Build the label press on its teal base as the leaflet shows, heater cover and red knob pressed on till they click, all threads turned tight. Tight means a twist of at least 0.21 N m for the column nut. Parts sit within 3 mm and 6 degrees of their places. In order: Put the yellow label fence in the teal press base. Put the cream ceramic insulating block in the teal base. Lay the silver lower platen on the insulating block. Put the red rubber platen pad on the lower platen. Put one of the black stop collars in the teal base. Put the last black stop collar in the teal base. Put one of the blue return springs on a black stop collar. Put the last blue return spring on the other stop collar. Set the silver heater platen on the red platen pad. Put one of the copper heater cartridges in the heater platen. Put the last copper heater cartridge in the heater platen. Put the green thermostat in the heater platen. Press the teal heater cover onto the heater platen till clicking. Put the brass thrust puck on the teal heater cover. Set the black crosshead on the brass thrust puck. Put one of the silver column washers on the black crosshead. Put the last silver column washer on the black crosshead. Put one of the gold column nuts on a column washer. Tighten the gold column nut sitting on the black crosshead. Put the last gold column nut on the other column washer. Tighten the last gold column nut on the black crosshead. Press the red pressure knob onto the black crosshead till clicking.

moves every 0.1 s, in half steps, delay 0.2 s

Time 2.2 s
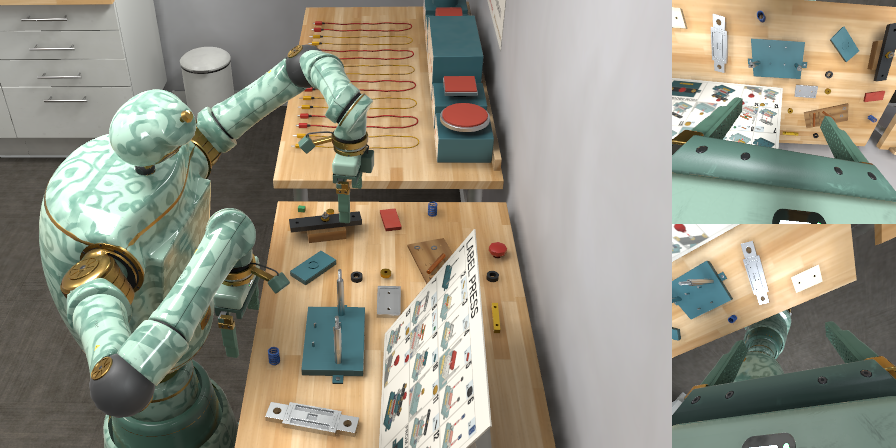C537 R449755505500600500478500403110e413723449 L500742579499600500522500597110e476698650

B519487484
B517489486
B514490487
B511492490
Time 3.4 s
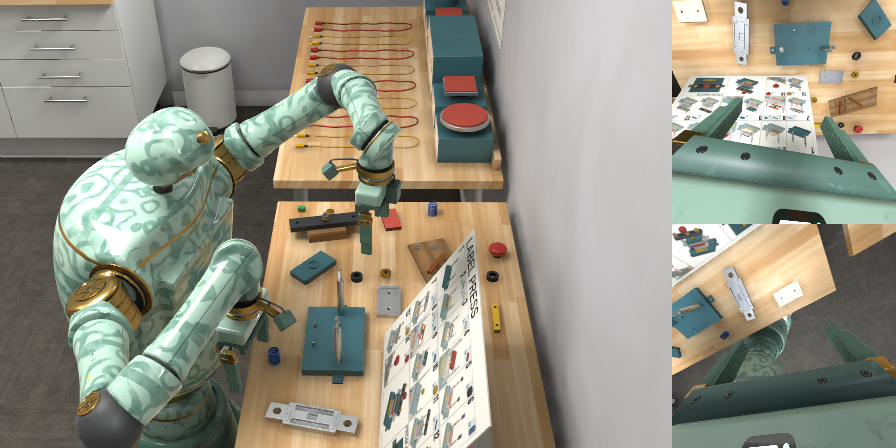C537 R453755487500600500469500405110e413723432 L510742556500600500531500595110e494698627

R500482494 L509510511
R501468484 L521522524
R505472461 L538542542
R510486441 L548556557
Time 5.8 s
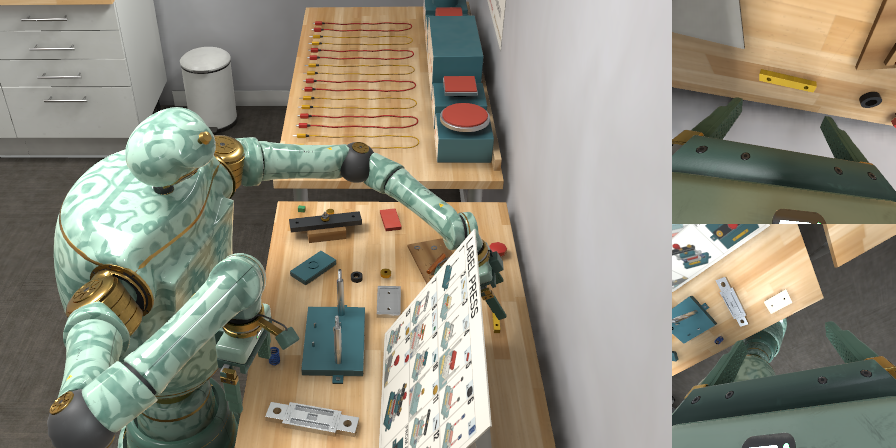C537 R455752474500600500470500405110e404721430 L583821592548588495509500600110e503754640

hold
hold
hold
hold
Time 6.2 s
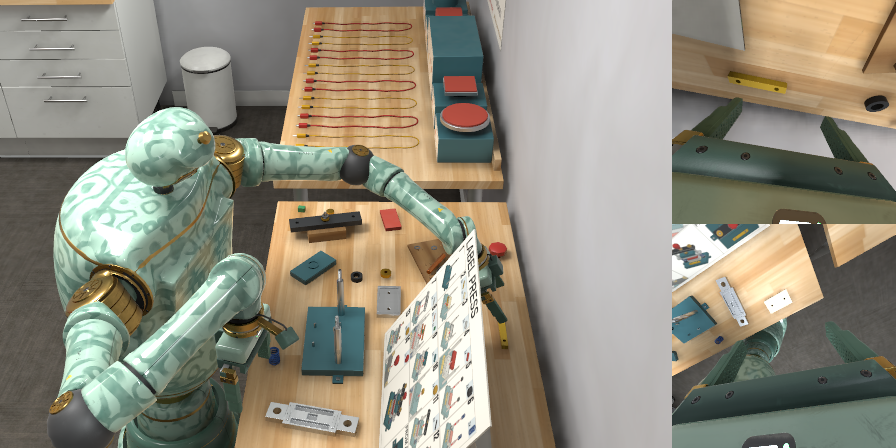C537 R455752474500600500470500405110e404721430 L584823591549587494510501600110e502755640

hold
L499498499
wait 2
L491484508
L477468517
R499498501 L461452532e485466559
L446440545
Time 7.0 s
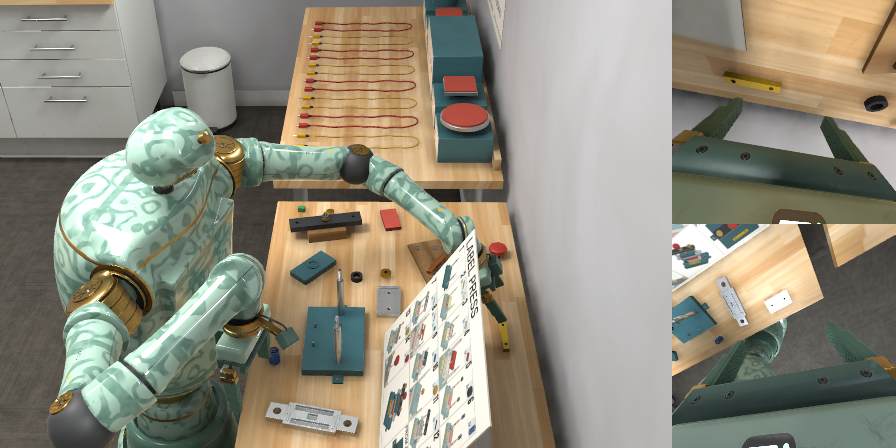C537 R455752474499600500470500405110e404721430 L583821592549587494510501600110e502755641

L434430553
L425426554
L417422541500500503500
L408424522
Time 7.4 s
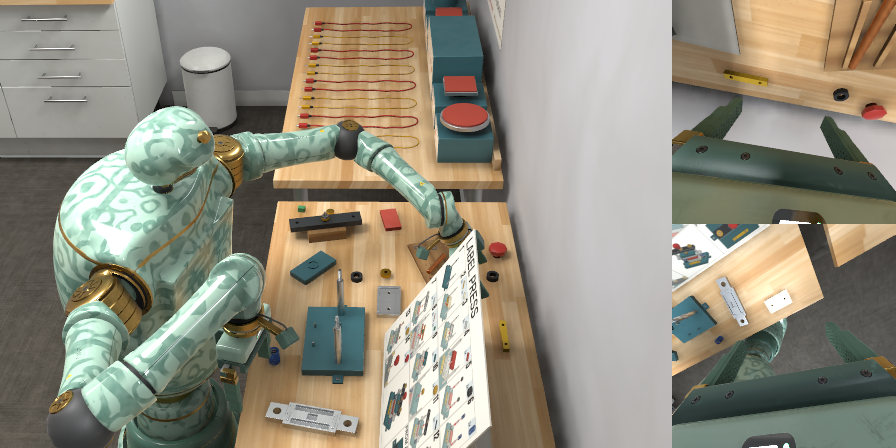C537 R455752475499600500470500405110e404721430 L572808601550586494510501600110e497747657

L398436497
L391452478
L388468464
L386478460e499480501
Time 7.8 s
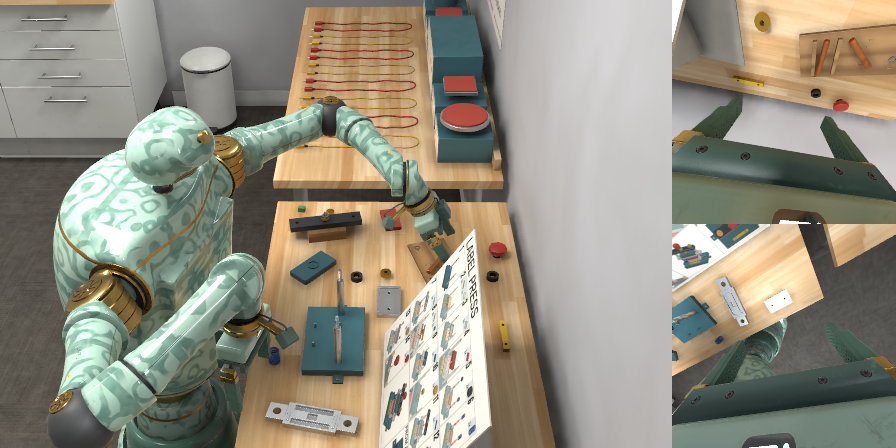C537 R455752475499600500470500405110e404721430 L553792606550586494510501600110e487740671

L396488463e508480488
L410494468
L435500477500500503500
L458502484
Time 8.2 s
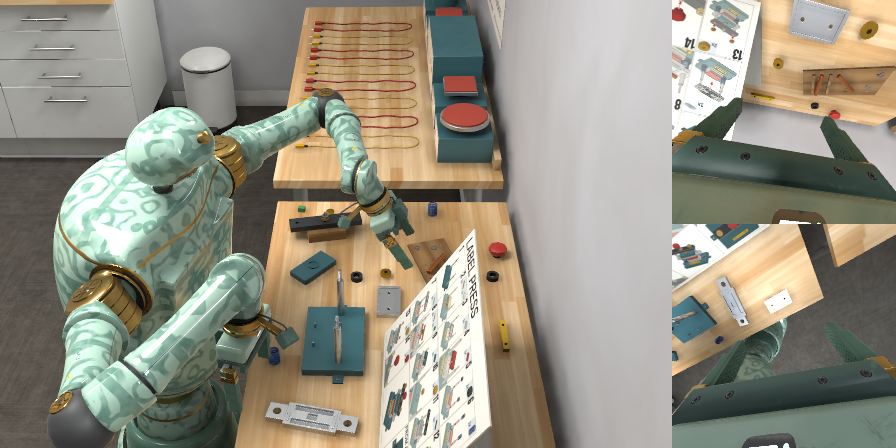C537 R455752475500600500470500405110e404721430 L529786598550586494510501600110e486737673

L480502493
hold
L499500499
hold
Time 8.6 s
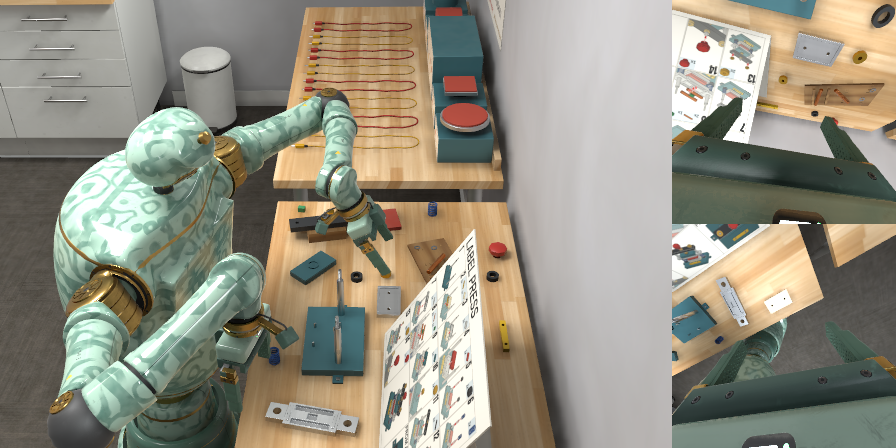C537 R455752475500600500470500405110e404721430 L519786594550587494509502600110e488736670

B500500499
B499502493
B496505483
B492509471
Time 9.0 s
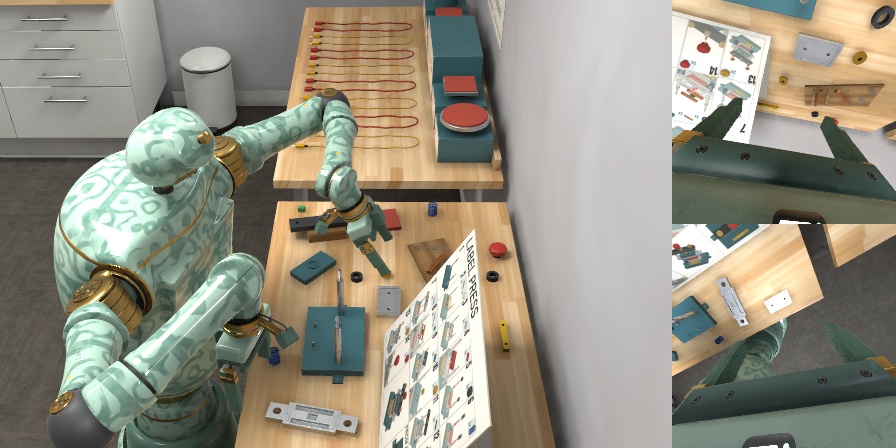C537 R455752475500600500469500405110e404721430 L519787594549587494510501600110e488735670

B489513459
B487516448
B486518440
B484521433
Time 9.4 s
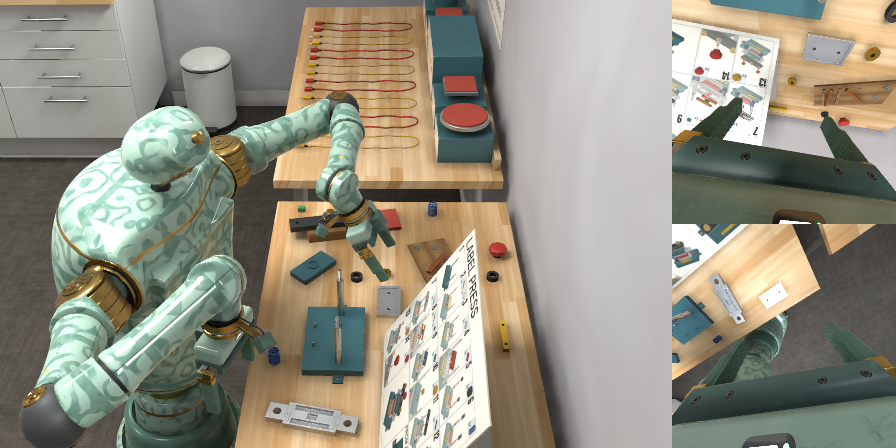C537 R445752474499600500461500408110e390721434 L519787587549587490518501598110e495735666

B483523428
B482523425
B482523424
B483523426
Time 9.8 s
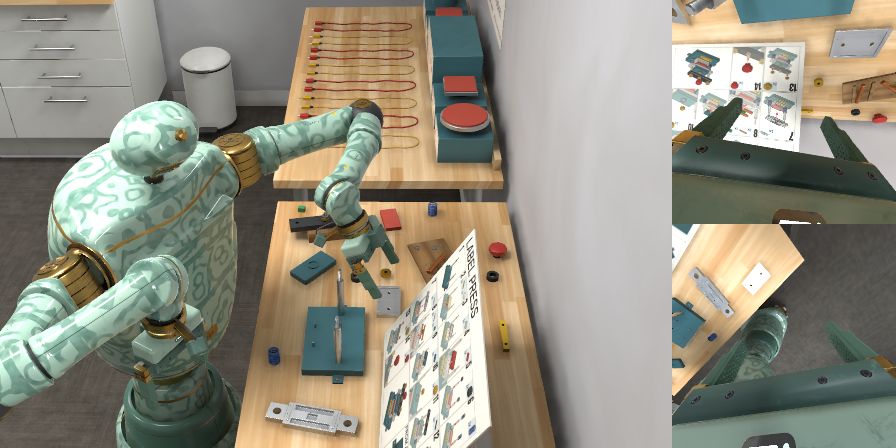C537 R422752476500600500444500417110e360721448 L517787572546587480537501593110e509735654

B483523429
B484521435
B486518443
B488514452
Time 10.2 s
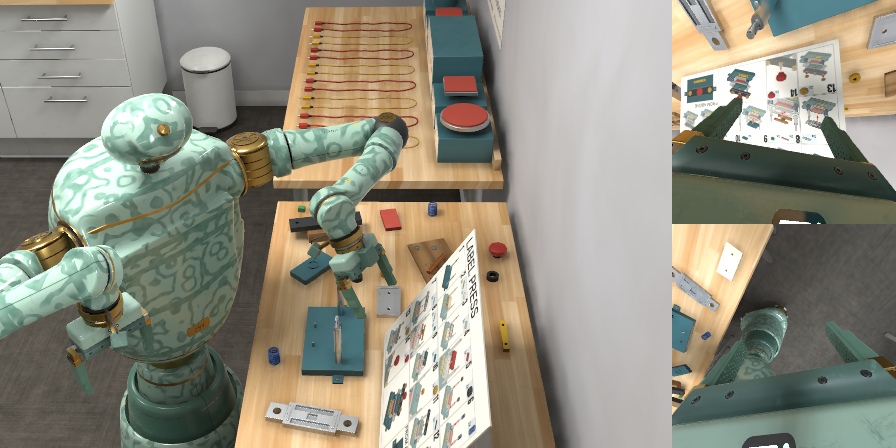C537 R397752484500600500427500432110e330721470 L511787556540587471557501582110e522735638

B491511463
B494508474
B497504487
hold
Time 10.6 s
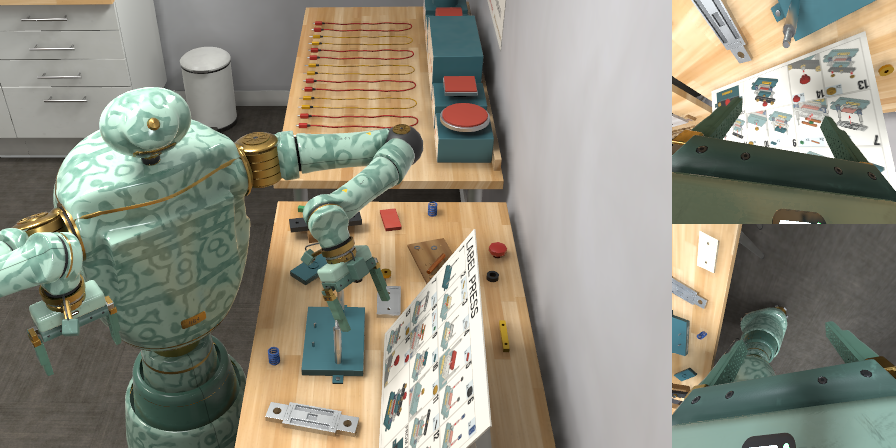C537 R381752492500600500417500444110e314721489 L505787546535587465569501572110e528735626

hold
hold
hold
L504488514501490501500
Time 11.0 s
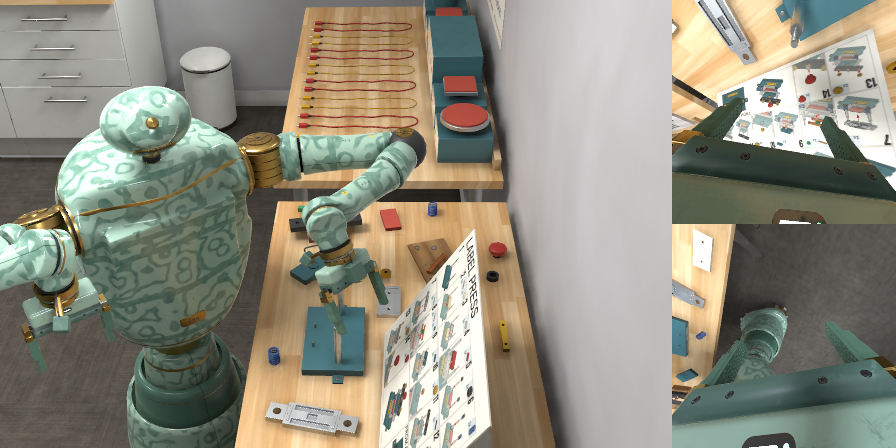C537 R379752493500600500416500446110e311721492 L504787545534587464571501571110e529735624

L510478531504480504460
L522474557508468509460
L533476583509454514460
L541484604509444516462
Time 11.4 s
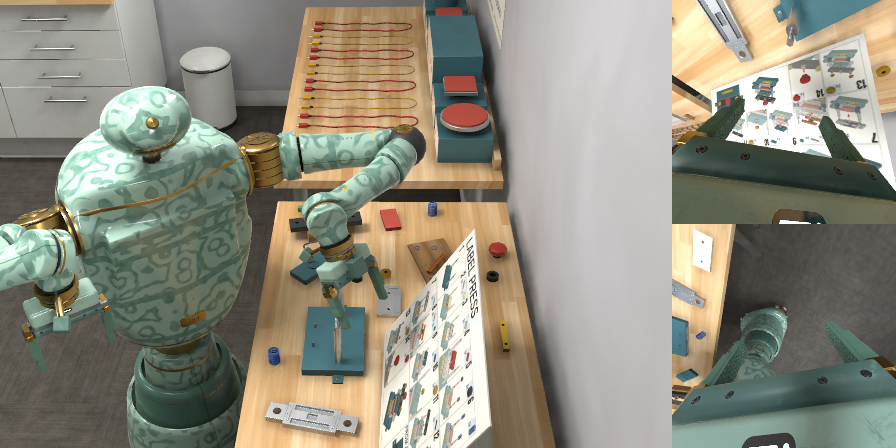C537 R379752493500600500416500446110e311721492 L506784548536588468565501576089e529734625

L546494614508440518500
L549502613508438518500
L553508612507436519500
L554516607504436522500
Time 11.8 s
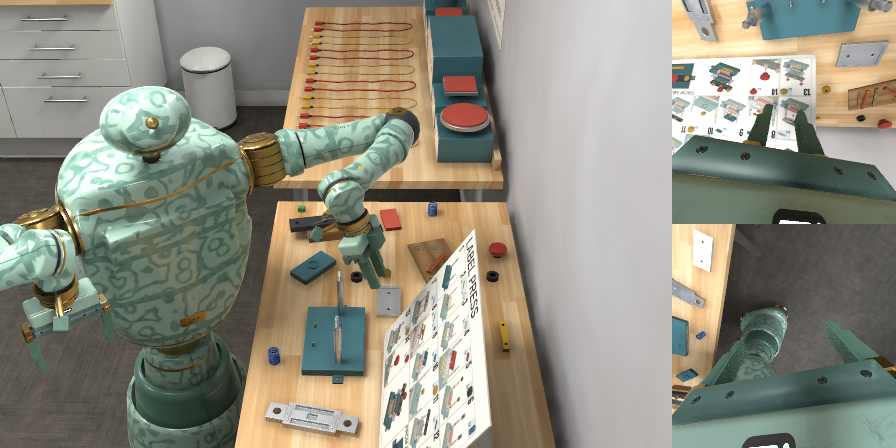C537 R379752493500600500416500446110e311721492 L515780569534593487531502595032e526733643

L557524605501436523500
L561530597500438518500
L567538590497438519500e452532562
L575546578494436519500e463528545
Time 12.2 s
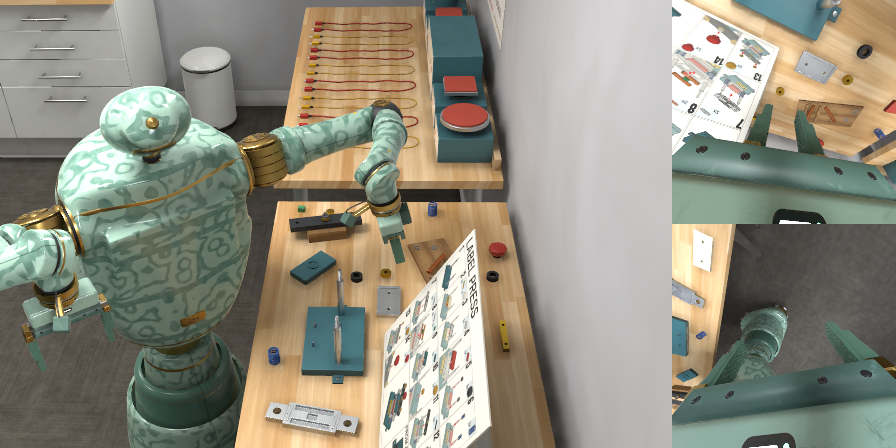C537 R379752494500600500416500446110e311721492 L527783593521598502484501599032e518740664

L579554565492436517500e476518527
L586562545489438515500e492506509
L591568525488438513500e511500485
L593568495487436512500e529490464
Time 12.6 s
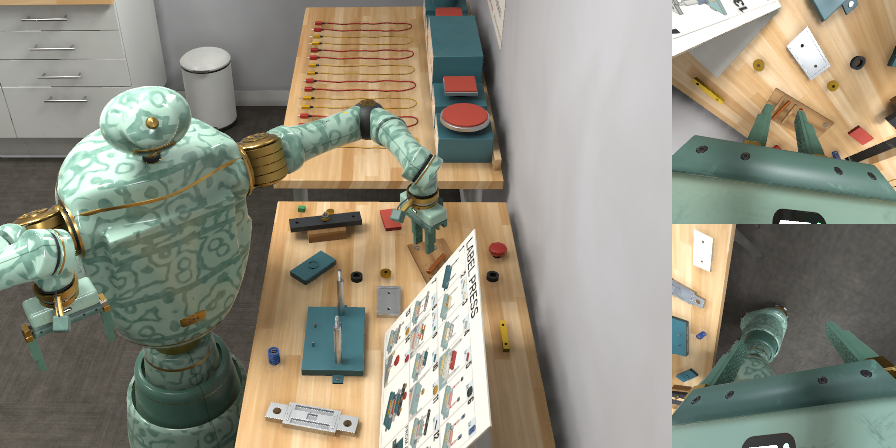C537 R379752494500600500416500446110e311721492 L543793610505600504440500580032e510746674

L590566468485436508500
L586560446483436504500
L581552428482440502500
L573544415486450501500
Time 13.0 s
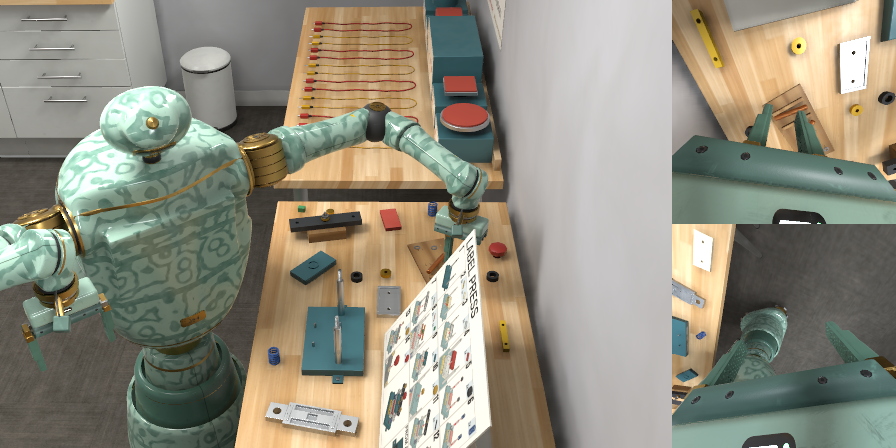C537 R379752494500600500416500446110e311721492 L563808610495600494410498543032e516744666

L568536406489462498500
L559530408493478496500
L542524420
L528516442
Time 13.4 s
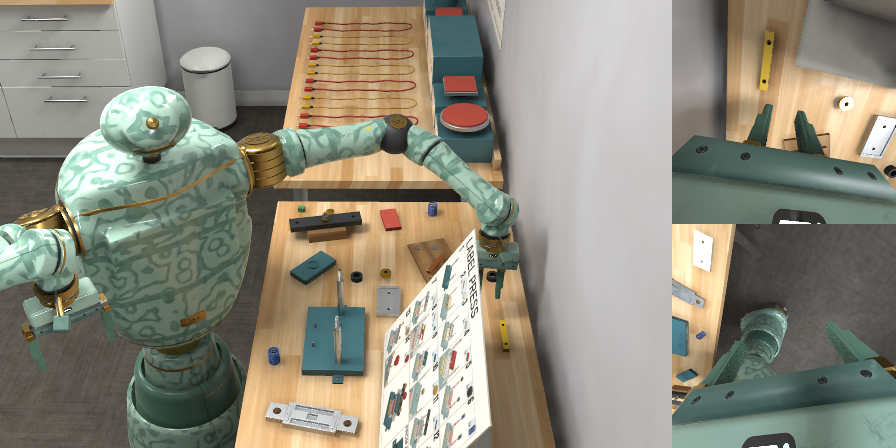C537 R379752494500600500416500446110e311721492 L578819591497598481400498507032e526741645

L516512464
L508508483
hold
hold
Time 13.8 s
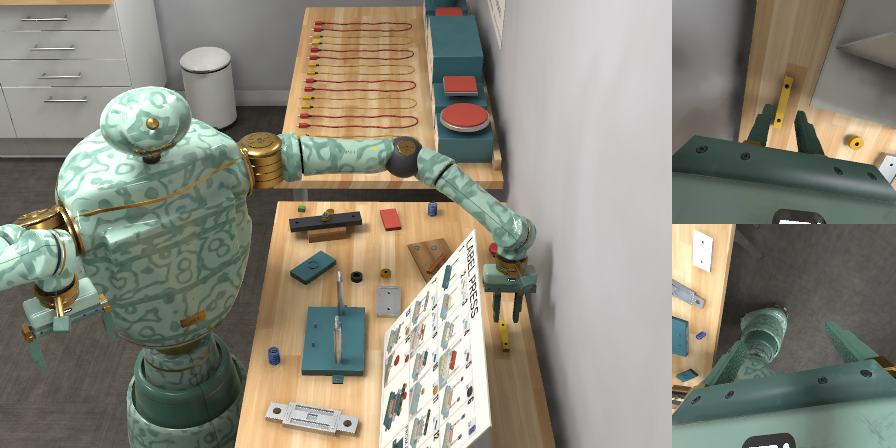C537 R379752493500600500416500446110e311721492 L584823578498598480400499504032e529744627

hold
L497514500
L497528500
L499538499501502499500
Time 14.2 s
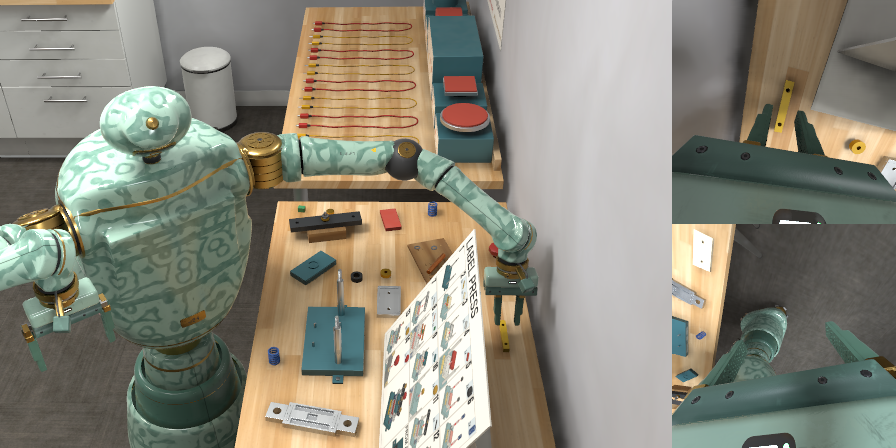C537 R379752494500600500416500446110e311721492 L585824577499598480400499504032e529744627

L500540500
L499532499
L500520500
hold
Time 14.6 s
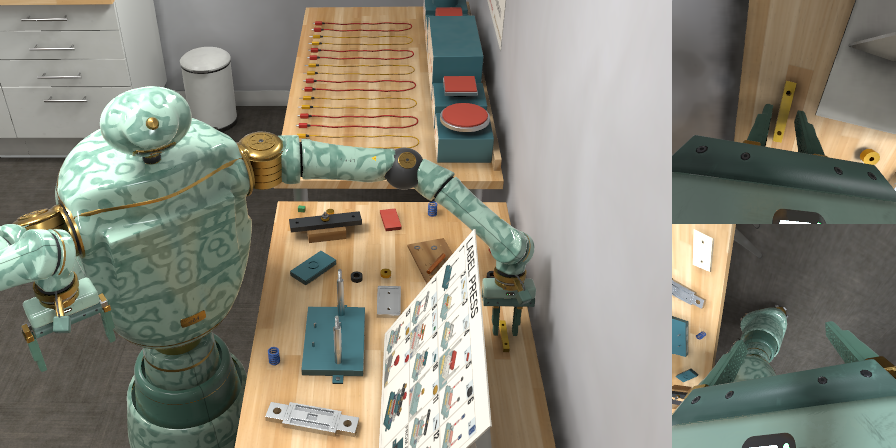C537 R379752493499600500416500446110e311721492 L584833577499598480400500505032e529748624

hold
hold
hold
L500500500499500499468
hold
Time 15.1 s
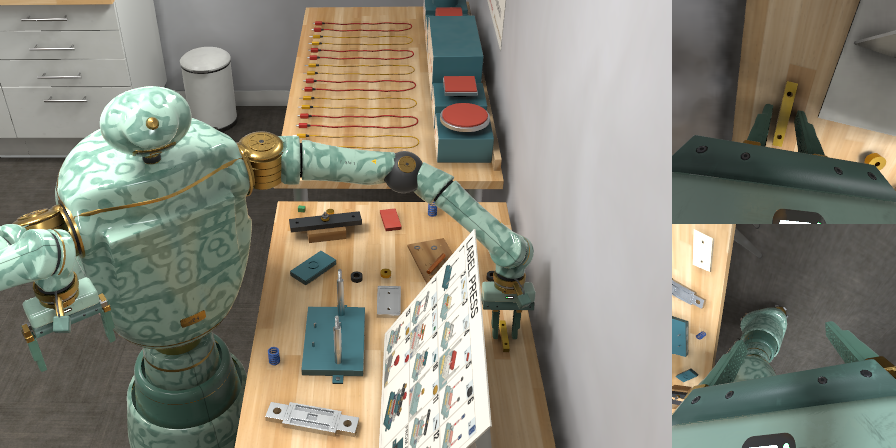C537 R379752494500600500416500446110e311721492 L584834577499598480400500505032e528750623

L499500501500500500500
hold
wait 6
L500482500
L497464506500502500500
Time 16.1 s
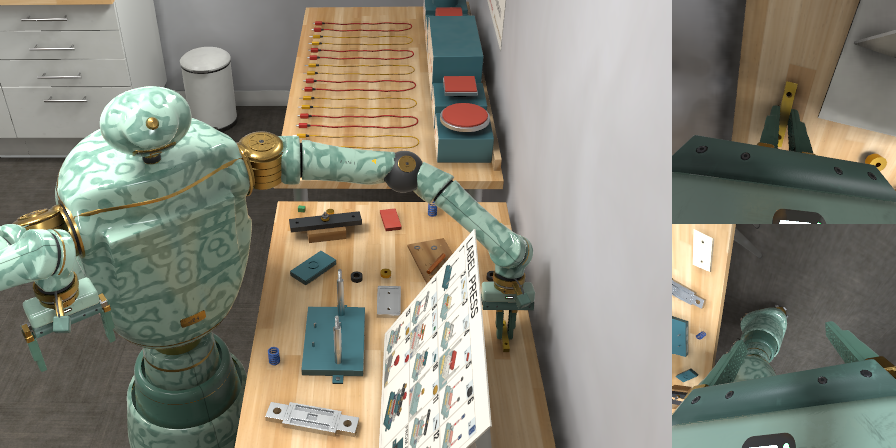C537 R379752494500600500416500446110e311721492 L584834577499598480400500505013e528750623

L483454528499516501500
L466450556499532501500
L450450576501548501500
L440450588501560501500
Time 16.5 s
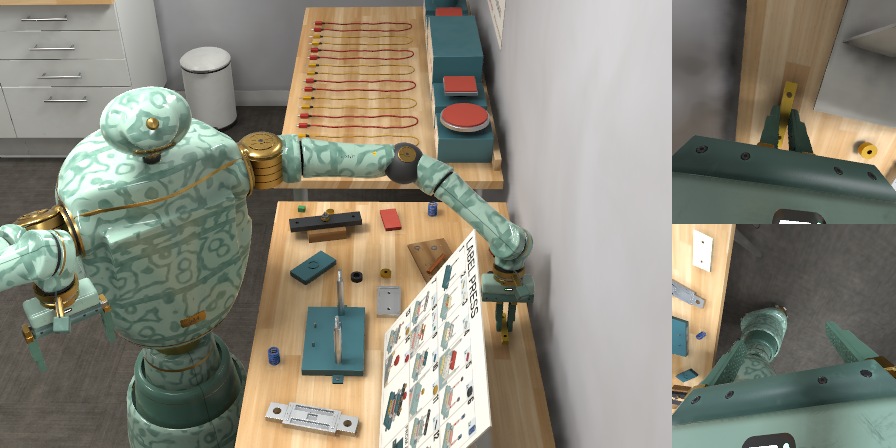C537 R379752493499600500416500446110e311721492 L583828579498598480401500510013e529746629

L430448587500566503500
L420444584500568503500
L415440571500568503500
L408436560500568503500
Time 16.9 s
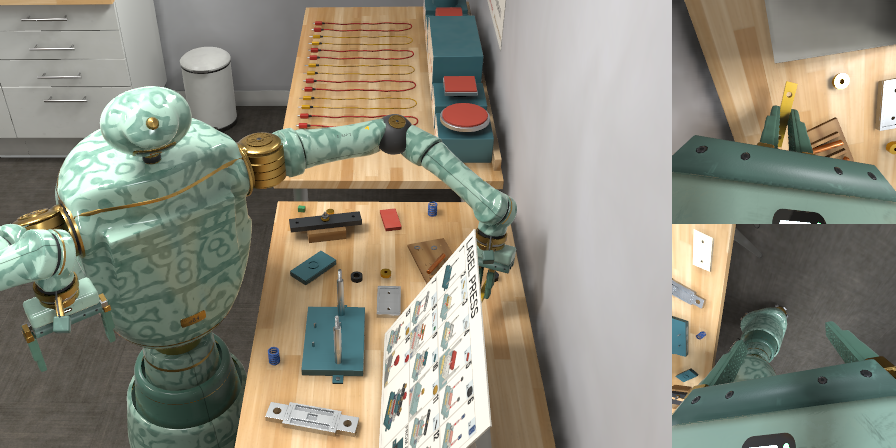C537 R379752494499600500416500446110e311721492 L571817597491598483413501550013e523742653

L403434539500568503500
L398432524501568501500
L397436504501566501500
L395440489503568503500e491502513
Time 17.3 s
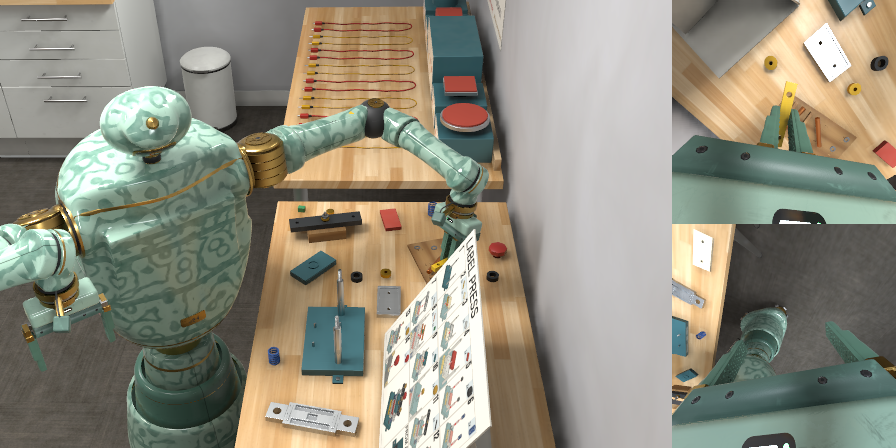C537 R379752494499600500416500446110e311721492 L552802610484598489448501586013e513743671

L395446473503568503500e504500493
L396454460500566503500e517494478
L397464450500566503500
L396472445501568501500
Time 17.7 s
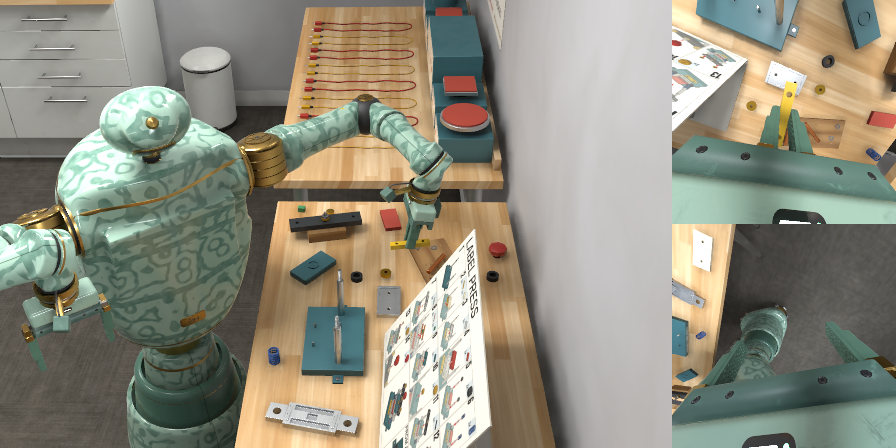C537 R379752494499600500416500446110e311721492 L530789608482598499496500600013e510743675

L398486441501568501500
L400500438500566503500
L400518438500568503500
L406536440501568501500
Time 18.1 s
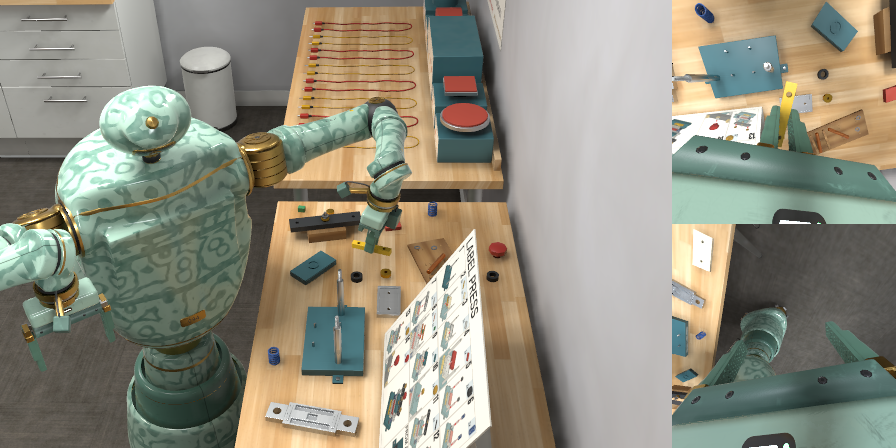C537 R379752494499600500416500446110e311721492 L508784596484598509545499589013e518739663

L416556447501566501500
L428574454499566501500e523520381
L441594466497568503500
L456604477499566501500
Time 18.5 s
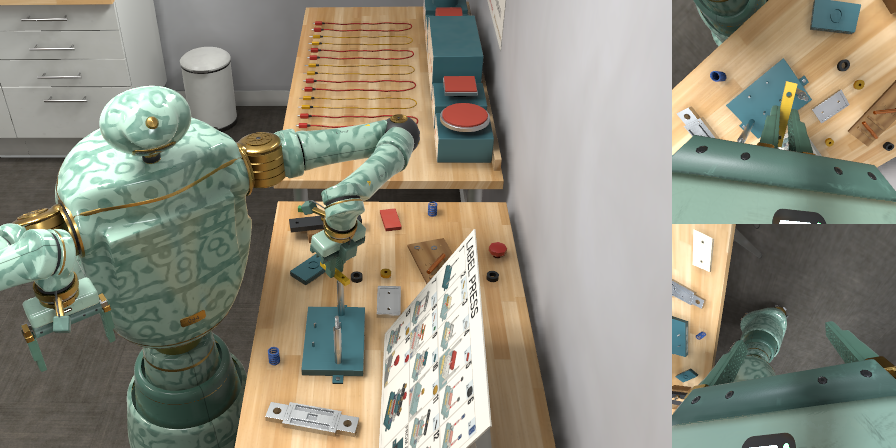C537 R379752493499600500416500446110e311721492 L487791583490598518583498556013e528738637

L472602486499560501500
L485592492499552501500
L494568497497532500500
L497544500497516500500
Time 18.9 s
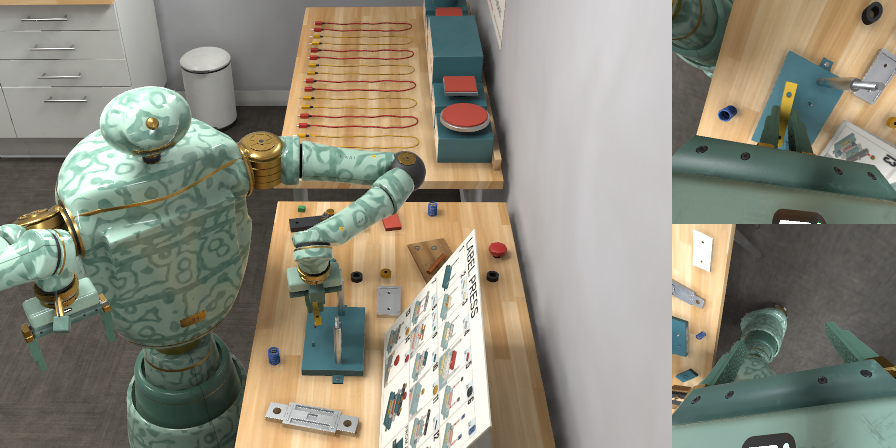C537 R379752493499600500416500446110e311721492 L478813577499598521599499511013e528749618

L497522500
hold
L500500500
hold
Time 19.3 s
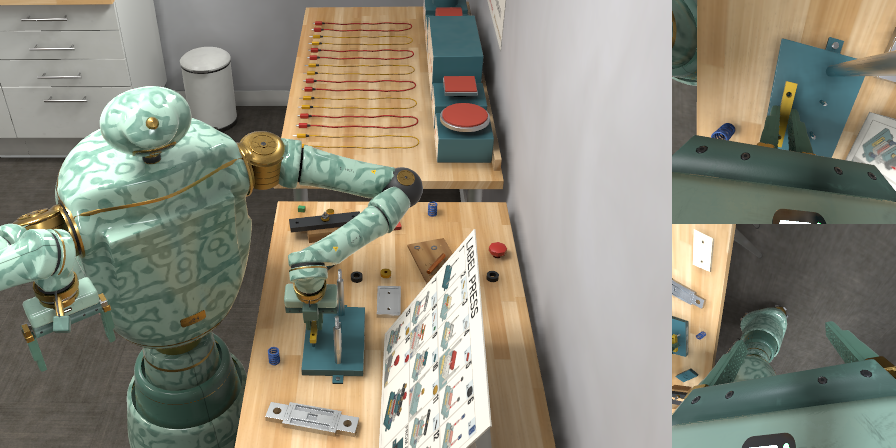C537 R379752494500600500416500446110e311721492 L477824577502598520600499496013e527756616

hold
L499504499501500501500
L499508499503500503500
L499512499
L500514500
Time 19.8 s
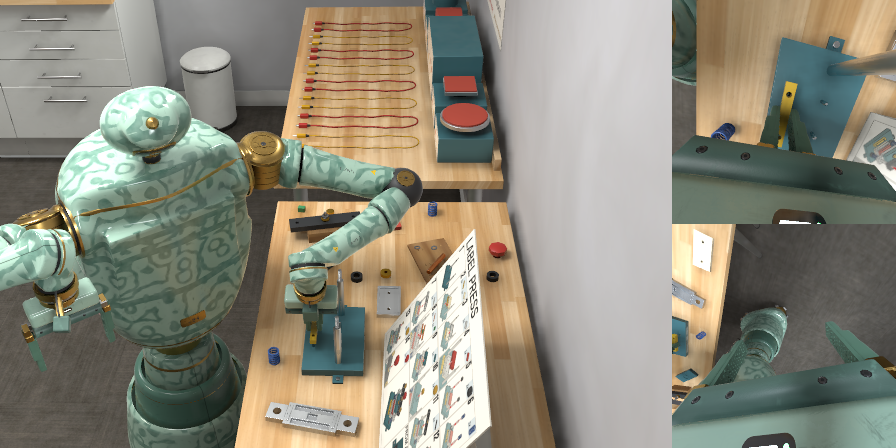C537 R379752494500600500416500446110e311721492 L477824577501598520600500496013e527757616

L500518500
L500518500
hold
hold
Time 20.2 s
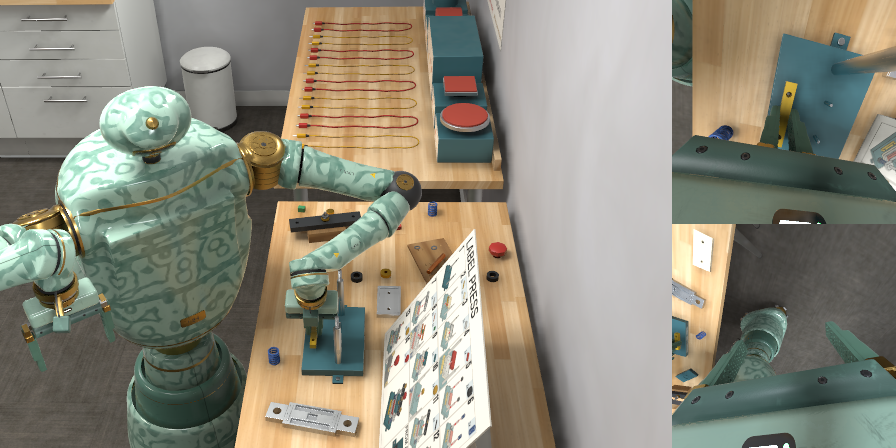C537 R379752494500600500416500446110e311721492 L477828576500598521600501496013e526759616

hold
L501500501500500500519
hold
hold
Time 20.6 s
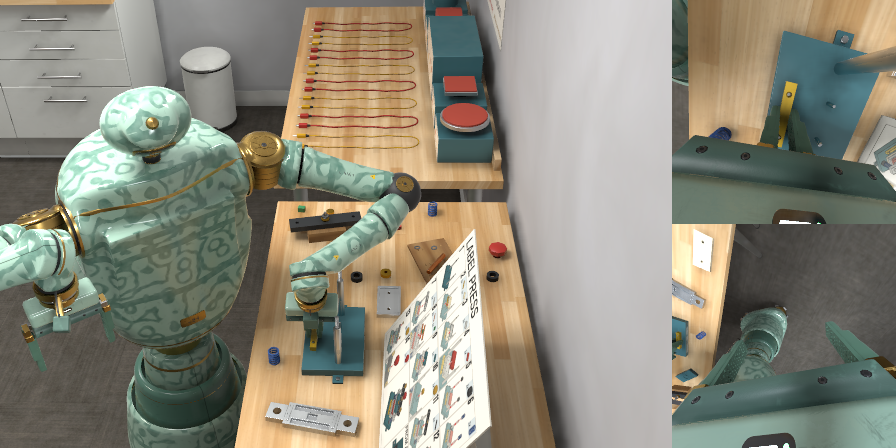C537 R379752494500600500416500446110e311721492 L477829576500598521600501495013e526759616

hold
L499490501
L499474501
L491454495
